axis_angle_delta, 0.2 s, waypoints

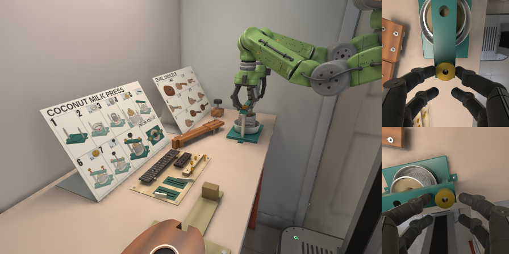R 446 -157 162, 0 0 -100, -18 -98 0, 40, tips 18 -28 147, 18 27 147, -18 28 147, -18 -28 147. L 466 20 161, 0 0 -100, -100 5 0, 24, tips 18 19 148, 18 -20 147, -18 -18 147, -18 17 147. Base. Camera 319 880 440, 38 -84 -40, -91 -41 -1

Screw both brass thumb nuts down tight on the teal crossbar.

right position: 0.0 0.1 -0.1; rotation: 0.05 -0.06 -1.00 3.4; gripper: 2.8; thumb: 0.0 0.8 0.0; index: 0.0 -0.8 0.0; middle: 0.0 -0.8 0.0; ring: 0.0 0.8 0.0
left position: 0.1 0.0 0.0; rotation: 0.01 0.02 -1.00 2.5; gripper: 1.0; thumb: 0.0 -0.6 -0.3; index: 0.0 0.7 -0.3; middle: 0.0 1.0 -0.3; ring: 0.0 -0.9 -0.3
base: 0.0 0.0 0.0
